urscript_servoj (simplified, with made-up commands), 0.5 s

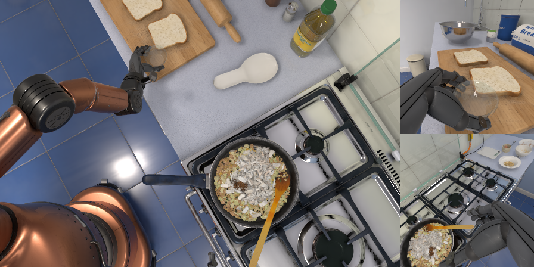R joints -43 6 -43 121 -57 24 136, 499 -216 406, 56 50 -66, 29 -87 -41, 81, tips 13 -10 103, 18 89 104, 3 90 105, -11 90 102. L joints 13 73 -12 83 46 -49 41, 617 388 53, 77 7 -64, 10 -99 1, 62, tips 13 -2 104, 18 -77 105, 3 -76 105, -10 -73 102. Torso joints 281. Camera 522 -67 1212, 8 15 -99, 87 -50 0
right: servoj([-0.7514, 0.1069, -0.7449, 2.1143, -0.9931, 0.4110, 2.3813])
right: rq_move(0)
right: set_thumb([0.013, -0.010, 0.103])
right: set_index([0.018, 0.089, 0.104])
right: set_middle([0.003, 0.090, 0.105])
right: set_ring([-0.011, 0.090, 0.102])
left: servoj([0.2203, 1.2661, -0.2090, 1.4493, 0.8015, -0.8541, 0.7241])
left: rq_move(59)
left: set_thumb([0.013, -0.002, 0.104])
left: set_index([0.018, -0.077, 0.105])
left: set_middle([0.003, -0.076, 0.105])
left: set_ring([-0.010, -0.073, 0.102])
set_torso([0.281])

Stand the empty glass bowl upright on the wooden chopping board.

left: servoj([0.2237, 1.2772, -0.2105, 1.4409, 0.7912, -0.8576, 0.7298])
left: rq_move(106)
left: set_thumb([0.014, -0.018, 0.104])
left: set_index([0.017, -0.066, 0.106])
left: set_middle([0.003, -0.072, 0.105])
left: set_ring([-0.010, -0.072, 0.102])
